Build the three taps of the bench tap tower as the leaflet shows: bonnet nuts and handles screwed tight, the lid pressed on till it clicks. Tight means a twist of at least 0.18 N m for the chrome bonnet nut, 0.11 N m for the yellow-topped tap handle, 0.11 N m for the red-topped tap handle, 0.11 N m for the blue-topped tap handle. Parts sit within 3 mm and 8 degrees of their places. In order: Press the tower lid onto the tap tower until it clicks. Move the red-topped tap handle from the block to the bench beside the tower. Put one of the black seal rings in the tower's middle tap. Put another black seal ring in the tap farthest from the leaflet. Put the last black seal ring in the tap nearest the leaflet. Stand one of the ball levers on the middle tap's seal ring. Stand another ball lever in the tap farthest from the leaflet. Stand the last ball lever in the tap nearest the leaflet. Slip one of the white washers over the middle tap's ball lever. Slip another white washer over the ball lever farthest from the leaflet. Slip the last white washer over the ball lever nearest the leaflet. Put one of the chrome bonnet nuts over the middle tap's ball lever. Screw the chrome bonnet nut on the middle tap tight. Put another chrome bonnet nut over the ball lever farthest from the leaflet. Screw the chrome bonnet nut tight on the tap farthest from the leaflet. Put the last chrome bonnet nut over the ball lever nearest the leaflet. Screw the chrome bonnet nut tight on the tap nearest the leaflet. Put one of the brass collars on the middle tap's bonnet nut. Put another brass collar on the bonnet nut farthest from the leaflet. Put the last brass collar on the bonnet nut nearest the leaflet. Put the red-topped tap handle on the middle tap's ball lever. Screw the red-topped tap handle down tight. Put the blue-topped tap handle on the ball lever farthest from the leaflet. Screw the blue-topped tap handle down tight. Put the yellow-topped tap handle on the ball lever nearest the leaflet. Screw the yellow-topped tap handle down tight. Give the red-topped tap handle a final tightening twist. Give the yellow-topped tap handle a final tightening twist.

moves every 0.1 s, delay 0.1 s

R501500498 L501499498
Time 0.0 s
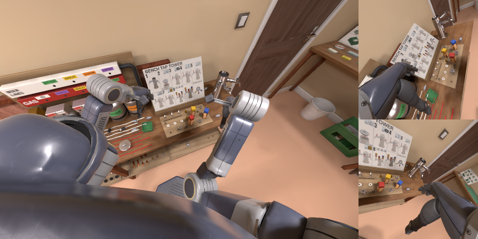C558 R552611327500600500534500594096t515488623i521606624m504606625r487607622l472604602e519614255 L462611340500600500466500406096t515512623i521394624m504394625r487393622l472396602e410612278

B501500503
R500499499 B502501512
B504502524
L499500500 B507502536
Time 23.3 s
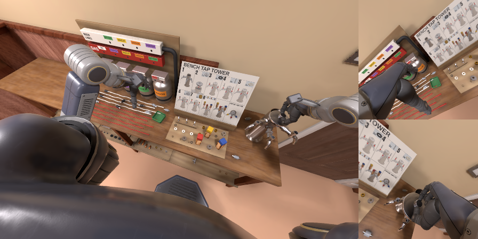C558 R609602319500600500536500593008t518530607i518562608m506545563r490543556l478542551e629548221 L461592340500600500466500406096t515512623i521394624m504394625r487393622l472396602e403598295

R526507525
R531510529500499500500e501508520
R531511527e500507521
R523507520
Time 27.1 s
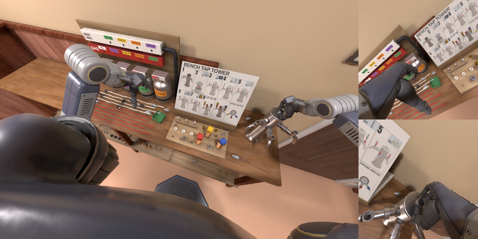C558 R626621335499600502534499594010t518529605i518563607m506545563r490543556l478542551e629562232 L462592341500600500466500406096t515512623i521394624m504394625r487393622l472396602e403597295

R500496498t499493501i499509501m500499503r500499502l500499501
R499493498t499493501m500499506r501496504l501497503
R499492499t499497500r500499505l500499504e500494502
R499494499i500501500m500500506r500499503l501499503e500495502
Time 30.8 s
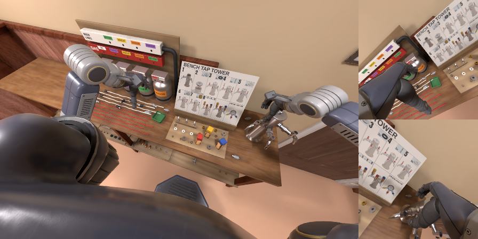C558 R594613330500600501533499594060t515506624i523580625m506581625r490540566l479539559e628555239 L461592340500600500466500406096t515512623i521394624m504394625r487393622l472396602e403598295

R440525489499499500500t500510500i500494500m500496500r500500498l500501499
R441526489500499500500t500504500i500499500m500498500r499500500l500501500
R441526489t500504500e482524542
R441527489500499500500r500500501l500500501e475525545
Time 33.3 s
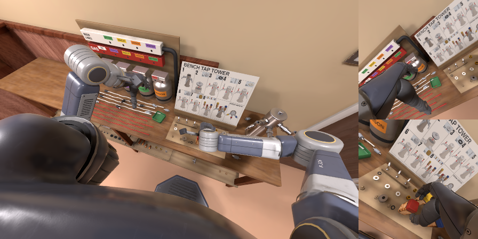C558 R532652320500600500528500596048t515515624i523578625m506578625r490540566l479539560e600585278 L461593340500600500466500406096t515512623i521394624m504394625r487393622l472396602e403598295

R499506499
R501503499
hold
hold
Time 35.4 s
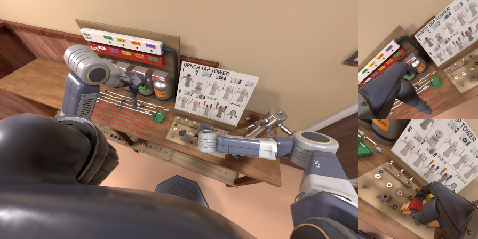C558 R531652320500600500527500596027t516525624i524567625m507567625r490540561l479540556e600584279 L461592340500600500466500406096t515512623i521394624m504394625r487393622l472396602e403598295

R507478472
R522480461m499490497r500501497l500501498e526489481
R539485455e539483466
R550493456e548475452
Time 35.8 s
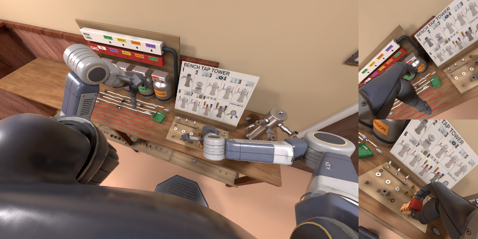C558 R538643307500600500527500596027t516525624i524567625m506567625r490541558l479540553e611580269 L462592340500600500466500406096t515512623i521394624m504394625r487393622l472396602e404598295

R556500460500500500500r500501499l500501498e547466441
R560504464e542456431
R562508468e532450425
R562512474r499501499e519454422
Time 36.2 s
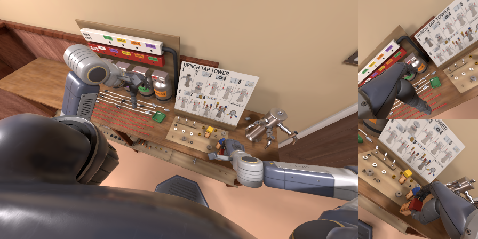C558 R563643290500600501527499596027t516525624i524567625m506567625r490542557l478542551e628562240 L461593340500600500466500406096t515512623i521394624m504394625r487393622l472396602e403598295

R562514480e506469417 Le500500502
R559517489e497489427
R551518500e494498457
R534513509e498499489
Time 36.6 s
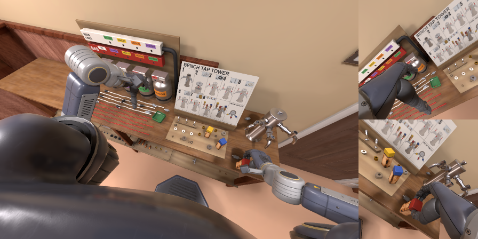C558 R589650284500600500528500596027t516525624i524567625m506567625r490542556l478542551e628554212 L461592341500600500466500406096t515512623i521394624m504394625r487393622l472396602e403597296

R517509512e501502505
R505507508
R500507501500500500500
R499506498
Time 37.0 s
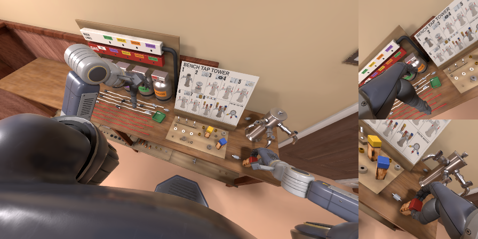C558 R596655287500600500527500596027t516525624i524567625m506567625r490542556l478542551e628556212 L461592340500600500466500406096t515512623i521394624m504394625r487393622l472396602e403597295

R499504499
R500502499
R500502499
hold
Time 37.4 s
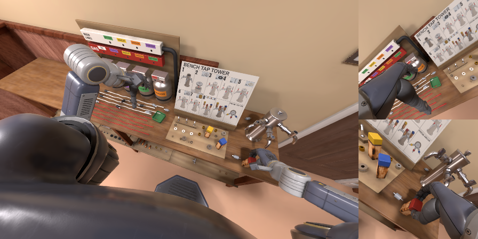C558 R596656287500600500527500596027t516525624i524567625m506567625r490542556l478542551e628558213 L461592340500600500466500406096t515512623i521394624m504394625r487393622l472396602e403598295

hold
hold
R500500499
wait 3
R500499499
hold
hold
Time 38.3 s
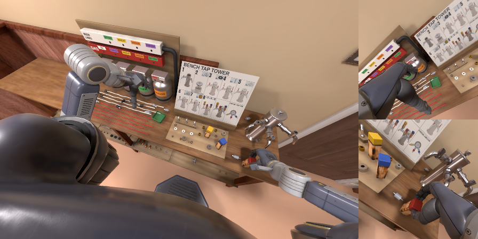C558 R596656287500600500527500596027t516525624i524567625m506567625r490542556l478542551e628557212 L461592340500600500466500406096t515512623i521394624m504394625r487393622l472396602e403598295

hold
Rt501519495r500501499
R499500499t500509498i499495499m500495498
Rt500499500i500501500m500501500r500499500
Rt500498500i500502500m500502500r500499500
Rt500498500i500503500m500503500
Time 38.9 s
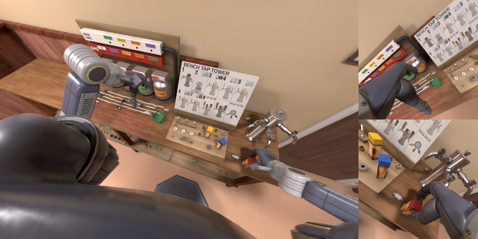C558 R596656287500600500527500596030t516523624i524568625m506568625r490542556l478542551e628558212 L461592340500600500466500406096t515512623i521394624m504394625r487393622l472396602e403598295

Rt500497500i500504500m500504500
Rt500492500i500509500m500509500r500499502l500499502
Rt500493500m500508500r500499506l500499503
Rr500499505l501497504
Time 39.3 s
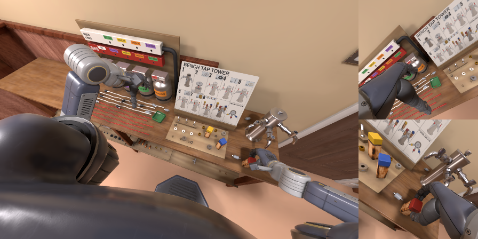C558 R596656287500600500527500596045t516516624i524576625m506576625r490541558l478541553e628558212 L461592340500600500466500406096t515512623i521394624m504394625r487393622l472396602e403598295

Ri500502500l501499505
Rr500500502
Rr500500502l500500503
Rr500500502
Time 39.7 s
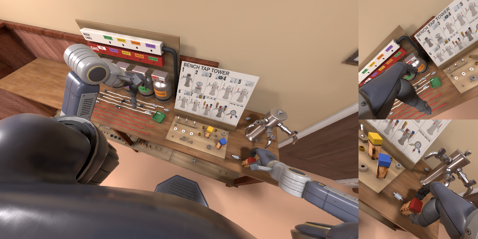C558 R596656287500600500527500596048t516515624i524578625m506578625r490540563l478539558e628558212 L461592340500600500466500406096t515512623i521394624m504394625r487393622l472396602e403598295

Rr500500502l500500502
Rr500500502
Rr500500502
R500497500
R500493500
R498486500
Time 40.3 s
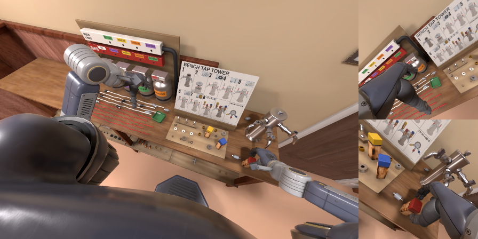C558 R596655287500600500527500596048t516515624i524578625m506578625r490540566l478539560e628556213 L461592340500600500466500406096t515512623i521394624m504394625r487393622l472396602e403598295

R495481501
R492483502
R490488503
R493494502
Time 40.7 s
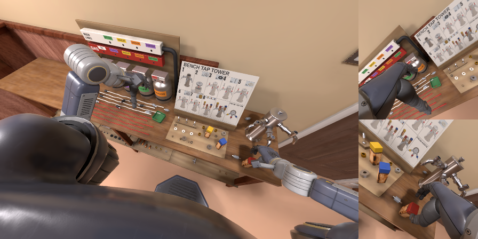C558 R593648289500600500527500596048t516515624i524578625m506578625r490540566l478539560e628551215 L461592340500600500466500406096t515512623i521394624m504394625r487393622l472396602e403598295

R497498500
hold
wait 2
Rt499499500i499502500m500499500
Rt500493501i498509501m499489495
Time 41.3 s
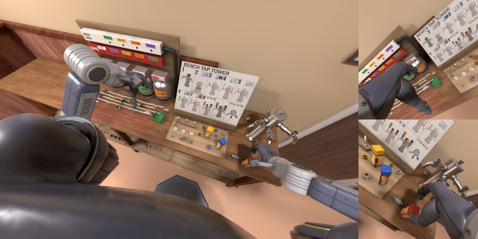C558 R592648289500600500527500596049t515515624i524578625m506578625r490540566l478539560e628551215 L461592340500600500466500406096t515512623i521394624m504394625r487393622l472396602e403598295

Rt500483501i495519501m499471476
Rt500477499i495522499m500468458
Rt500481498i494517497m500480462
Rm500496477
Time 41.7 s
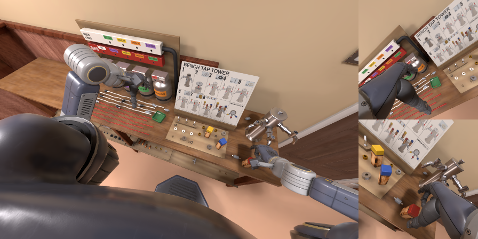C558 R592648289500600500527500596066t515492624i518602625m505544586r490540566l478539560e628551215 L461592340500600500466500406096t515512623i521394624m504394625r487393622l472396602e403598295

Rm501499489
hold
Rm501499497
hold
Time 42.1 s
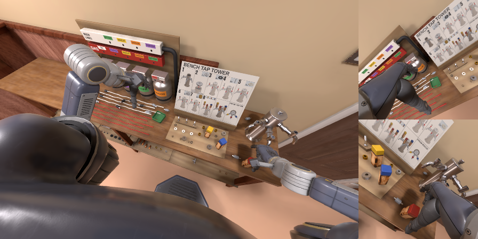C558 R592648289500600500527500596071t515488623i516605624m506543575r490540566l478539560e628551215 L461592340500600500466500406096t515512623i521394624m504394625r487393622l472396602e403598295

hold
Rt500503501i500497501
R498497500t499513501i499486501
R496495500t500515500i499484499
R491494501t500512499i500487495
R484494503t500508494i500488484e502502514
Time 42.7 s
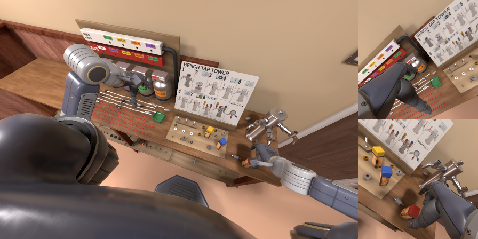C558 R591646289500600500527500596048t515503624i515588623m506543575r490540566l478539560e629551216 L461592340500600500466500406096t515512623i521394624m504394625r487393622l472396602e403598295

R476496504500501500500t501511488i501489485e502511521
R470498506t501510484i501490489
R465500507500502500500t501510488i502490497
R463502508500502500500t500511493i501490499
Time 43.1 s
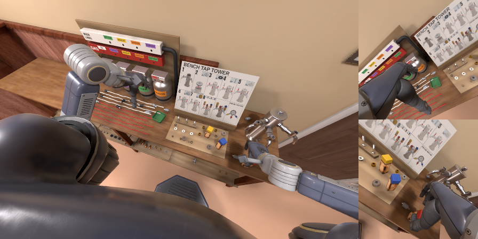C558 R578645292500600500529500596028t516516608i516574608m506543575r490540566l478539560e629559227 L461592340500600500466500406096t515512623i521394624m504394625r487393622l472396602e403597295

R461505509500502500500t501510498i501495500e492538541
R461505509500502500500t500503500i500497500e487538542
R462506509500502500500e482539539
R462508510501503500500t500499500e477539538
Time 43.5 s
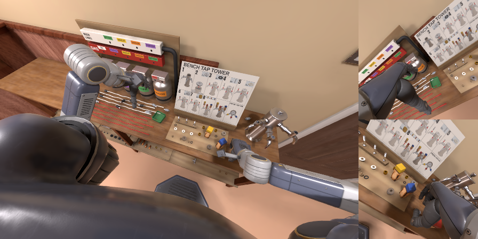C558 R561648296500600500532500595017t517523607i517568608m506543575r490540566l478539560e624576244 L461592340500600500466500406096t515512623i521394624m504394625r487393622l472396602e403597295

R462509511501503500500t500503500e473537537
R463509511500503500500
R464510511t500502499i500497499m500500499
R465512512500502500500t501502500i500499500m499500500
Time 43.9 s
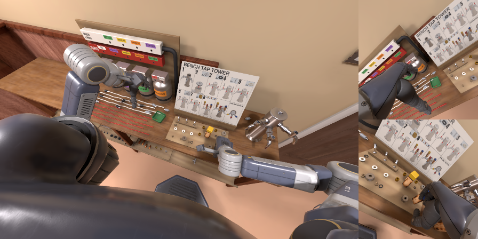C558 R545652302500600500536500593014t517526607i517567608m506543574r490540566l478539560e611592258 L461592340500600500466500406096t515512623i521394624m504394625r487393622l472396602e403597295

R465513513500503500500e465524524
R466514514i500501500e465520522
R469517516501502500500i500501500e467517518
R472518517501502500500m501500500e469514515
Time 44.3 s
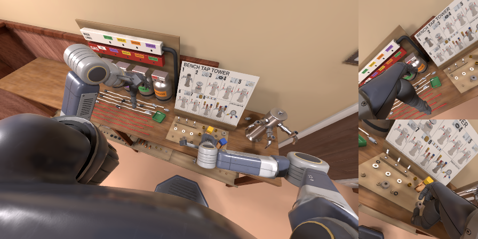C558 R530659309500600500540500592013t518527607i517567608m506543574r490540566l478539560e596602268 L462592340500600500466500406096t515512623i521394624m504394625r487393622l472396602e403597295

R478518518501502500500e474510511
R484519518e480507508
R491517516
R497513513
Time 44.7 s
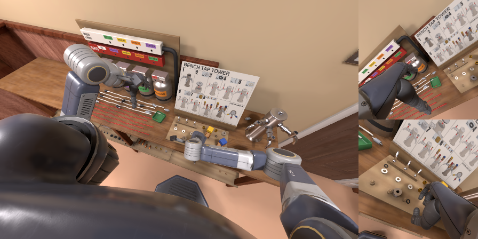C558 R522667317501600500541500591013t518527607i517567608m507543574r490540566l478539560e587605272 L462592340500600500466500406096t515512623i521394624m504394625r487393622l472396602e404597295

R501508508500501501500
R502505504
hold
R501500500
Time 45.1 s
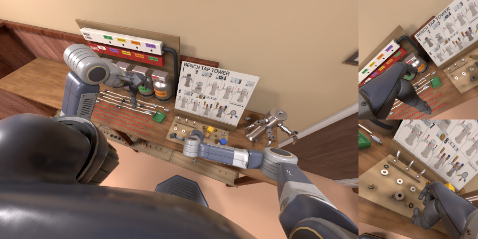C558 R523670320500600500542500591013t518527607i517567608m507543574r490540566l478539560e586606272 L462592340500600500466500406096t515512623i521394624m504394625r487393622l472396602e403597295

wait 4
R499507499
R498515500
R498516500
R500513499e496502500
